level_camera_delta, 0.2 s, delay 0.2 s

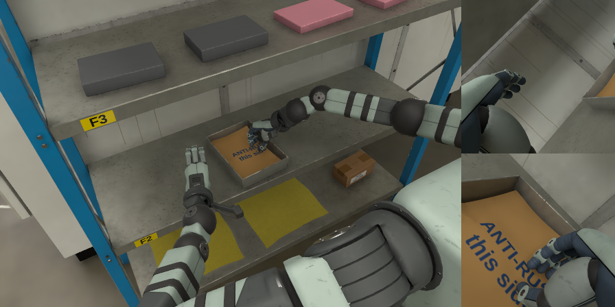R 36 770 835, -22 97 -13, -66 -4 75, 21, tips 14 26 102, 18 56 104, 4 63 104, -10 64 102. L -111 674 627, -6 75 66, 12 66 -74, 81, tips 12 31 89, 18 -110 89, 3 -110 91, -11 -111 88. Camera 1336, -4 69 72, 100 6 0

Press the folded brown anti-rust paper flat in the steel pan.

R503512496497500498504t499494502i500500501m499496501r500500501 L500500501500500500500t500500500i500500500m500500501r500500500
